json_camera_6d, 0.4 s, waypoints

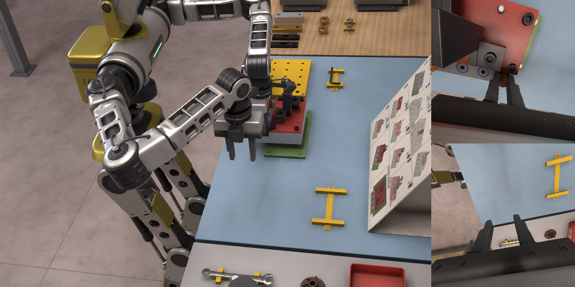R 65 27 1404, 12 75 65, 97 5 -24, 40. L 138 -49 1671, 12 75 65, -20 66 -72, 15. Base. Camera 2017, -12 -75 -65
{"right": {"position": [0.065, 0.027, 1.404], "rotation": [0.212, -0.658, 0.723, 0.970, 0.049, -0.239], "gripper": 0.040}, "left": {"position": [0.138, -0.049, 1.671], "rotation": [0.971, 0.044, -0.235, -0.205, 0.661, -0.721], "gripper": 0.015}, "base": [0.000, 0.000, 0.000]}

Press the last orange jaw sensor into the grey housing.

{"right": {"position": [0.065, 0.027, 1.404], "rotation": [0.212, -0.658, 0.723, 0.970, 0.049, -0.239], "gripper": 0.040}, "left": {"position": [0.140, -0.039, 1.679], "rotation": [0.971, 0.044, -0.236, -0.205, 0.661, -0.722], "gripper": 0.000}, "base": [0.000, 0.000, 0.000]}
